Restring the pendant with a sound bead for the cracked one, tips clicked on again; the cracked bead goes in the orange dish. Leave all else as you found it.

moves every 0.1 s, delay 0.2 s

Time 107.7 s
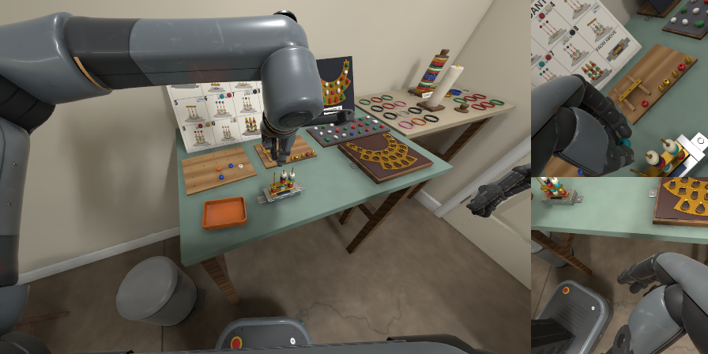C546 R606567288455564438472556578096t517487622i529606623m506607625r482607621e625552216 L507574333500600500519500402008t516467624i524442625m506443625r487459561e423518299 E498546

L496504491500490500500
L497506493500492500500
L498504496500495500500
hold
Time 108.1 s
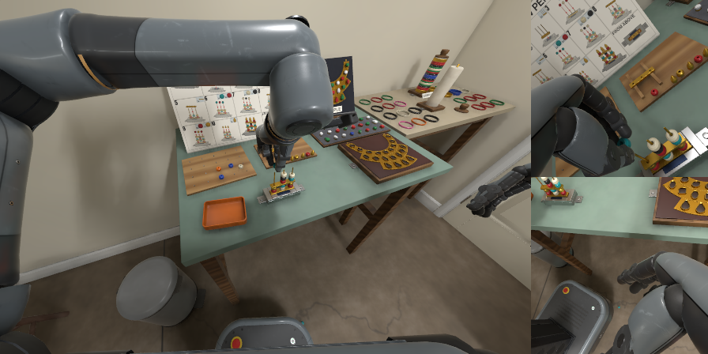C546 R606567288455564438472556578096t517487622i529606623m506607625r482607621e625552216 L506575330500600500534500406008t516467624i524442625m506443625r487459561e425518299 E498546

hold
hold
L500503500
L500506501
L500507501
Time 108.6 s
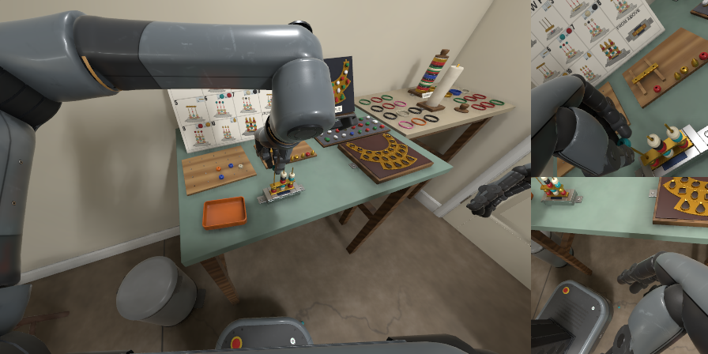C546 R606567288455564438472556578096t517487622i529606623m506607625r482607621e625552216 L506576329500600500535500406008t516467624i524442625m506443625r487459561e426518299 E498546

L500507500
L500511499
L500515500
L500518500
